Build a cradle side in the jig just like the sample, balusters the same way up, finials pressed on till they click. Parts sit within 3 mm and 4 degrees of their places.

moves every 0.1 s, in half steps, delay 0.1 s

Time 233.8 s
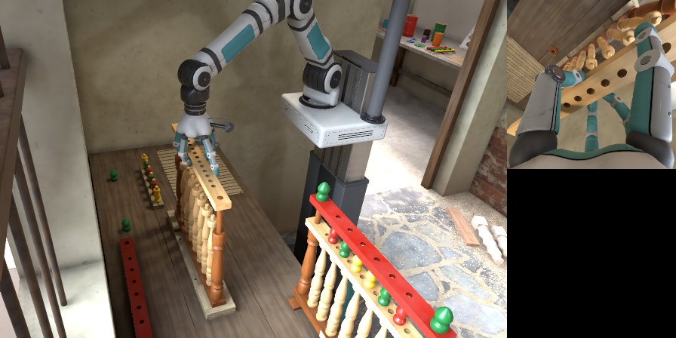C532 R473651506501600500407501462038t500471646i592467643m514522646r486522645l409468644e537548574

R500550504
R500548504
R500544504
R503534504
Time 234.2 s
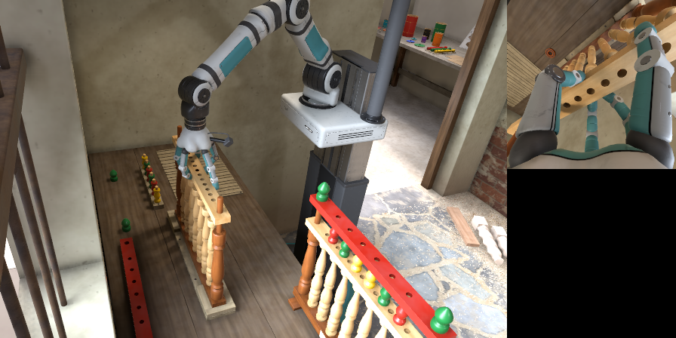C532 R472662506501600500407501462038t500471646i592467643m514522646r486522645l409468644e534551571

R503524504
R501514503
R501510503
R501510503
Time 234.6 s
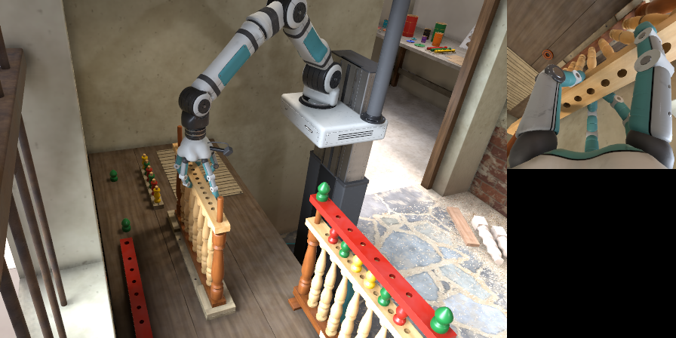C532 R473669506501600500407501462038t500471646i592467643m514522646r486522645l409468644e533553570

R503512504
R502510505
R500506504
hold
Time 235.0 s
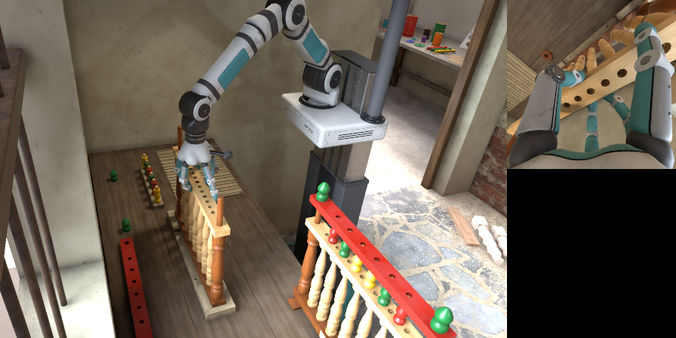C532 R473672506501600500407501462038t500471646i592467643m514522646r486522645l409468644e532554569

R501498503
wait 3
Rt500519490i499502501m499485494r500486495l501501501
Rt500499500i500500501m500499500r500499500l500500501
Ri499500500m501500500r499500500l500501500
Ri501500500m501500500r499500500l500501500
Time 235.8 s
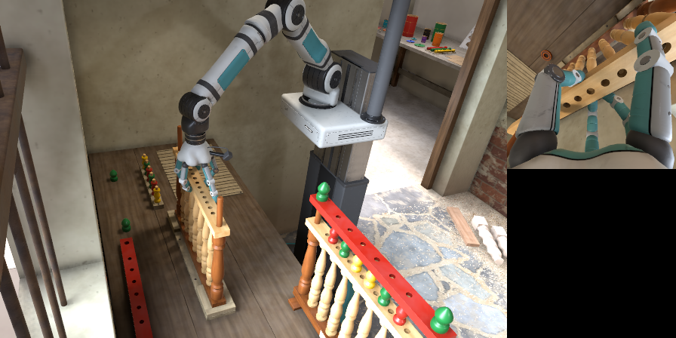C532 R472672506501600500407501462039t500469646i593467643m514522646r487523646l409467644e532555569

Rt500500499i501500499m502500500r498500500
Ri501501499m502500500r498500500l500501500
Rt500496500m504503500r495503500l499501499
Rt500491500i509500495m508508499r491508500l492499496
Ri512499492m509509499r491509500l481497488
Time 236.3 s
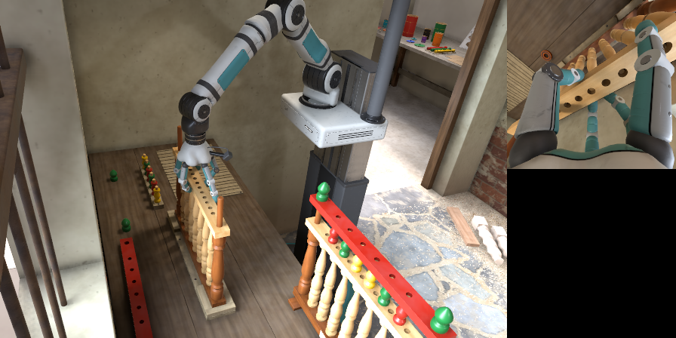C532 R472672507501600500407501462045t500467646i593466643m516525647r484525646l409468644e532555569

Rt500497500i514498490m505505500r495505500l483496489
Ri511497491l488497491
Rr500499501l494498495
Ri504499496
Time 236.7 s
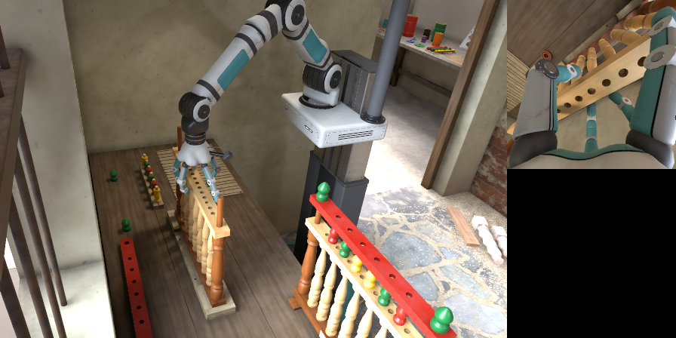C532 R472672507501600500407501462063t500460646i608465633m523532646r477532646l391464633e532555569

hold
Ri502500499l499500499
Ri501500500
hold
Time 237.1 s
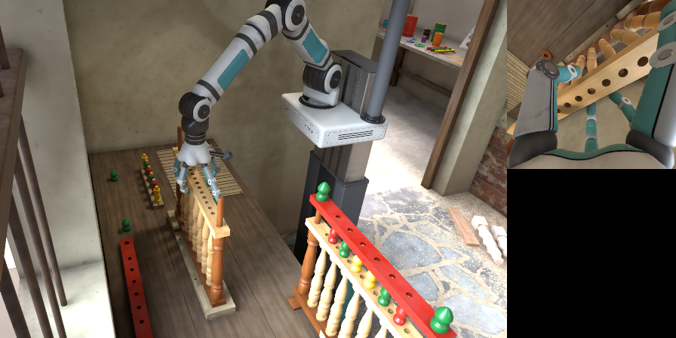C532 R472672507501600500407501462063t500461646i612463629m523532646r477531647l388463630e532555569

Ri499500500
hold
R501494503
R501486503
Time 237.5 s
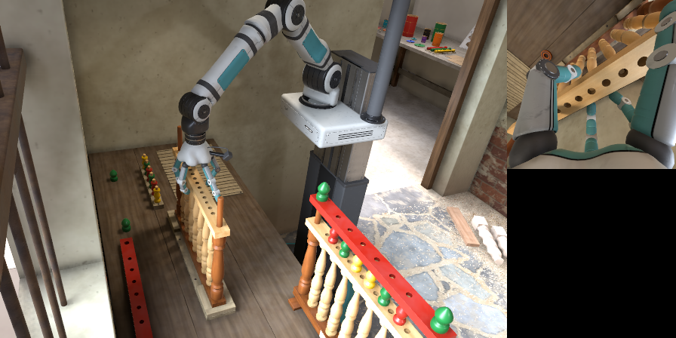C532 R472672507501600500407501462062t500461646i612464630m523532646r477531647l387463629e532555569

R501470503499500502500i500500501
R498452504
R482448509496500503500t500503500i500500501m498498500r503497499
R459456516496498505500t500506500m496495500r505494499
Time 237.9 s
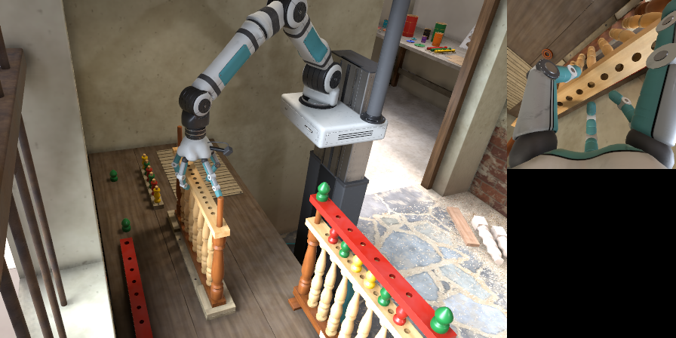C532 R472666506500600500407500462062t500461646i613463629m523532646r477531647l387463629e533552571

R434472526495498506500t500509500m495493500r506492499
R415488537494496508500t500509500m494492500r503496500
R405498545493496510500t500504500m498496500r502497500
R404502551492496512500t500503500m497496500r502497500
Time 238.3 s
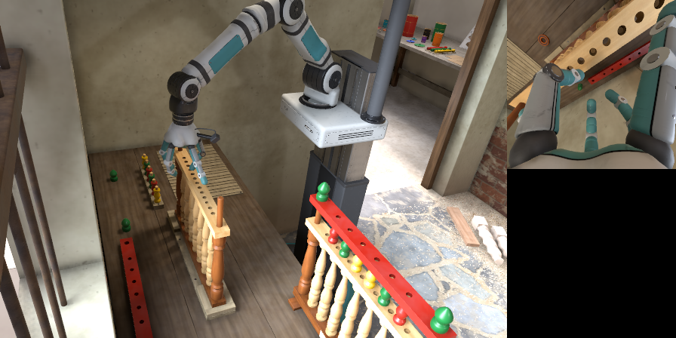C532 R459660511496600496408494461045t500470646i611464631m518526646r482525646l387463629e530552574

R408506556495496511500t500505498i501500499m497496498r503496498l501500501
R412510562497494512500t500501500i502500498m499500500r500500501l500500499
R415516565497494510500t500501500m500499500r500499500l500500499
R419522570499496511500t500507497i500500499m496494498r504495498l503501503
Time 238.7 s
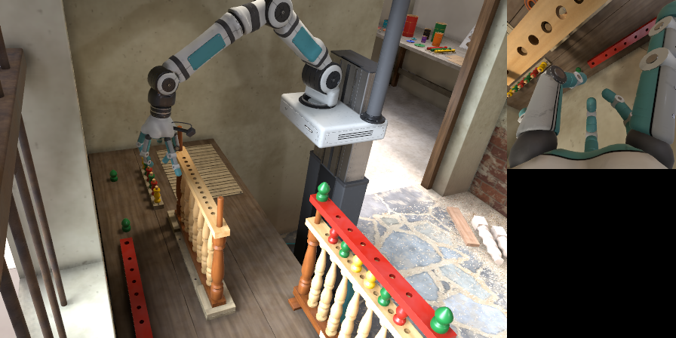C532 R438662523488599492411486458037t500474645i610464631m515521645r484522646l388464630e522555579

R425528572500496509500t500499501i503499497m500500501r500500501l499500500
R432532576501496507500t500502499i503499497m499499499r502498499l500500501
R439538579502498505500t500496502m502503501r499502501l499500499
R446542583502498505500i504498496
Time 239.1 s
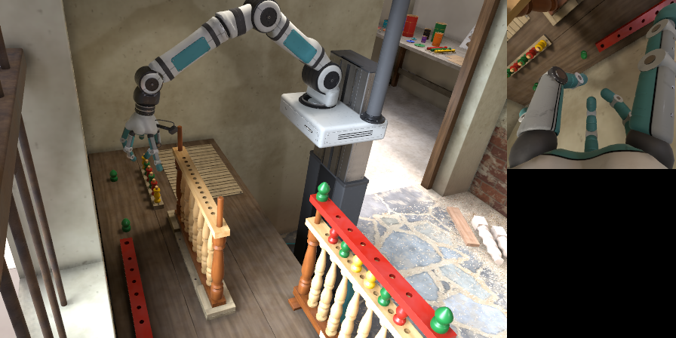C532 R422668538483598491413481455034t500476645i610465632m515520646r485521646l388464630e514561584

R456550585503498504500m501502501
R465556585504500502500
R477562584505500498500
R488566583504502495500
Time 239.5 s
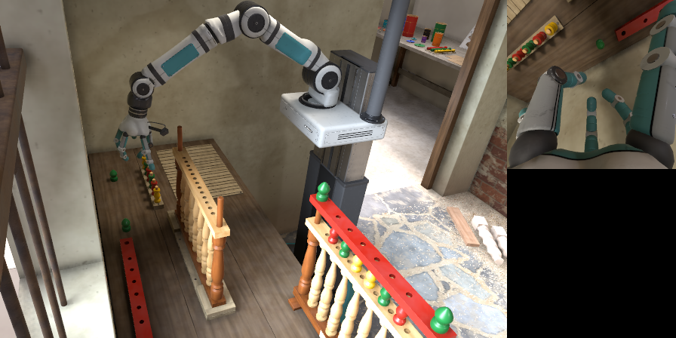C532 R411679556482598493414480453037t500474646i612464630m516522646r485521646l387464629e507567590

R502570583503504493500
R513574579504506491500
R521574575503506488500
R533574569504508487500
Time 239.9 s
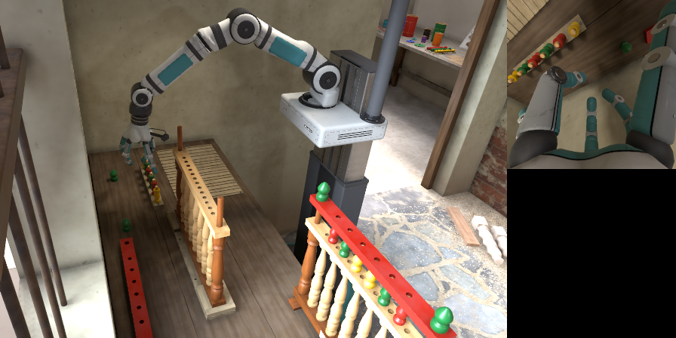C532 R411695573487599496412486455037t500474646i612463630m516522646r485522646l387464629e500574596

R536570562504508487500
R536562553503506488500
R533548538503506490500
R524530525501504494500
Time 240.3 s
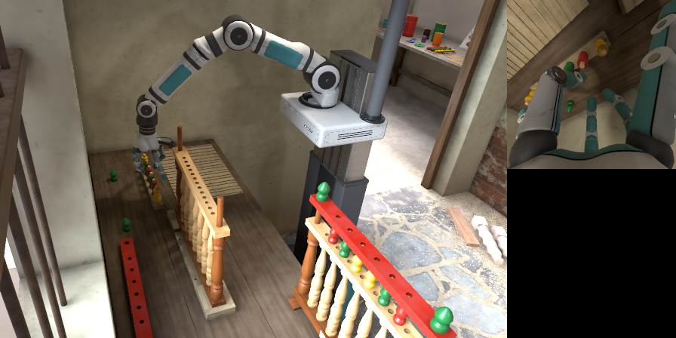C532 R418710587496600499409496459037t500474646i612463630m516522646r485522646l387464629e496580601

R514514513
hold
R504498502
hold
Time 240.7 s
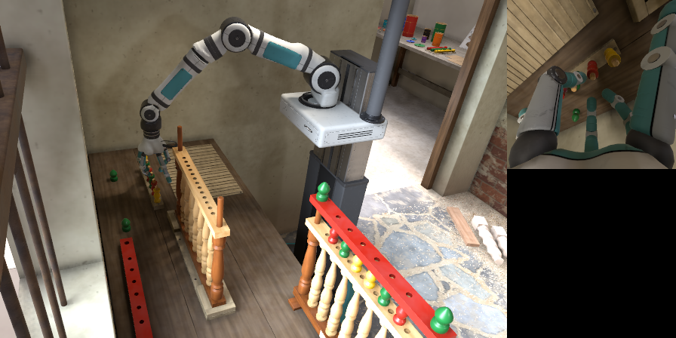C532 R421715590499600499408499461037t500474646i612463630m516522646r485522646l387464629e495582602

hold
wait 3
R501510498501500498500
R499524497
R499536497
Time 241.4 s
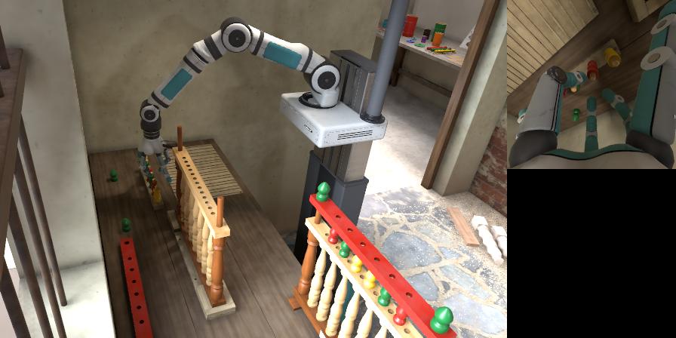C532 R421716590500600500408500461037t500474646i612463630m516522646r485522646l387464629e495583602

R501540498500502500500
R501542498
R500540500
R502534501
